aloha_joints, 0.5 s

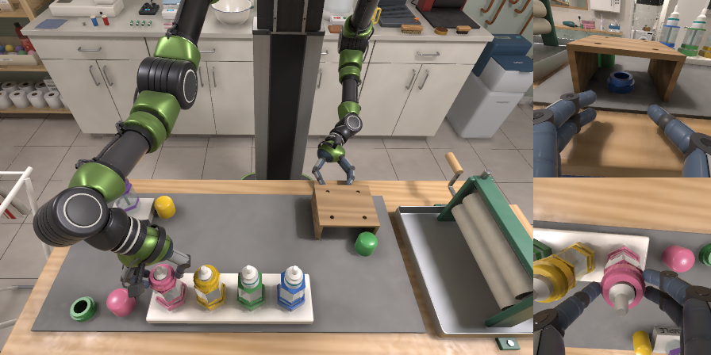R joints 11 57 38 39 -107 77, 738 -285 149, 0 0 -100, 17 -99 0, 48, tips 0 -33 145, 12 31 146, -12 32 147. L joints -6 -40 108 107 -35 -19, 387 141 29, 98 0 -21, 0 -100 0, 59, tips 0 39 145, 12 -38 147, -12 -38 147. Torso joints 671. Base. Camera 988 -83 734, -66 1 -75, 0 100 2
[-0.113, -0.703, 1.877, 1.874, -0.617, -0.334, 0.47, 0.000, 0.039, 0.145, 0.012, -0.038, 0.147, -0.012, -0.038, 0.147, 0.198, 0.999, 0.657, 0.680, -1.864, 1.337, 0.38, 0.000, -0.033, 0.145, 0.012, 0.031, 0.146, -0.012, 0.032, 0.147, 0.671, 0.000, 0.000, 0.000]

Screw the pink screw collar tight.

[-0.112, -0.703, 1.878, 1.872, -0.617, -0.333, 0.47, 0.000, 0.038, 0.145, 0.012, -0.038, 0.147, -0.012, -0.038, 0.147, 0.195, 0.772, 1.088, 0.625, -1.529, 2.088, 0.22, 0.000, -0.010, 0.139, 0.012, 0.014, 0.142, -0.012, 0.013, 0.142, 0.671, 0.000, 0.000, 0.000]
